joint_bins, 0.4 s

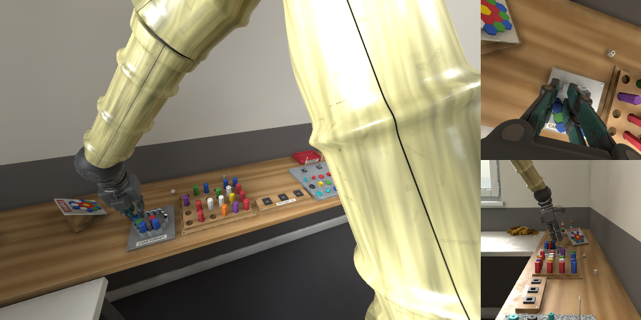R joints 149 -10 48 109 -47 -38 73, 592 231 76, 29 5 -96, 15 -99 0, 17. Torso joints 461. Camera 138 -17 511, 83 -16 -53, -19 -98 0

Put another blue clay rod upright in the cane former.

127 127 128 128 127 129 129 73 129
